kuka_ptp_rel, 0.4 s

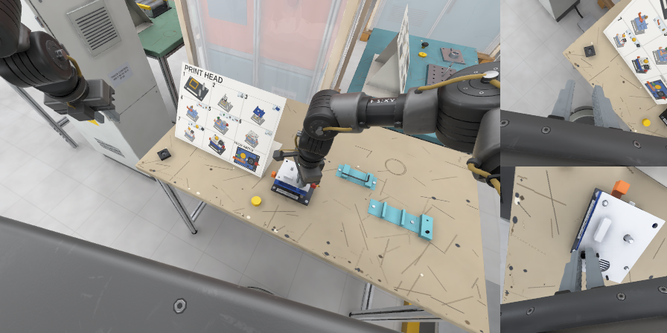R joints 89 2 -119 84 -62 2 -120, 515 -47 966, 0 0 -100, 92 39 0, 8. L joints 138 68 -132 133 -79 -8 -8, 437 464 1194, 36 15 -92, 39 -92 0, 27. Torso joints 894. Base. Head 14 55. Camera 120 18 1579, 55 14 -82, 25 -97 0

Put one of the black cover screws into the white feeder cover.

R: PTP_REL {A1 -4.55, A2 1.57, A3 8.56, A4 -1.92, A5 -7.92, A6 -4.58, A7 44.92}
R: GRIP(0.0)
L: PTP_REL {A1 0.05, A2 0.01, A3 0.00, A4 0.09, A5 -0.04, A6 0.00, A7 0.07}
